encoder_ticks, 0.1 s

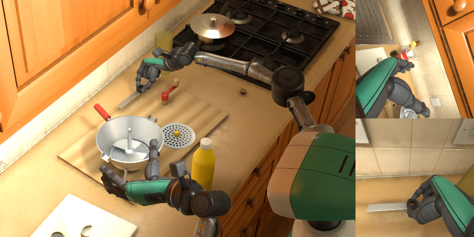R joints -47 117 50 59 -74 41 -134, 684 -549 57, 34 35 -87, 71 -70 0, 11, tips 15 28 124, 15 63 125, 7 44 64, -10 41 57, -21 41 52. L joints 102 42 -31 117 61 -91 145, 511 104 415, 56 -83 -5, -74 -53 41, 96, tips 15 12 123, 21 -106 124, 4 -106 125, -13 -107 122, -28 -104 102. Torso joints 170. Base. Camera 240 917 1307, 15 -72 -67, -97 -25 5
1511,3378,2621,2716,1202,2512,524,11,15,28,124,15,63,125,7,44,64,-10,41,57,-21,41,52,3204,2525,1700,3382,2739,1011,3703,96,15,12,123,21,-106,124,4,-106,125,-13,-107,122,-28,-104,102,170,0,0,2048

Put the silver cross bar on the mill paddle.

1592,3384,2602,2754,1169,2567,572,0,16,47,118,18,45,119,7,45,63,-10,41,57,-21,42,51,3200,2527,1701,3383,2739,1013,3703,96,15,12,123,21,-106,124,4,-106,125,-13,-107,122,-28,-104,102,171,0,0,2048
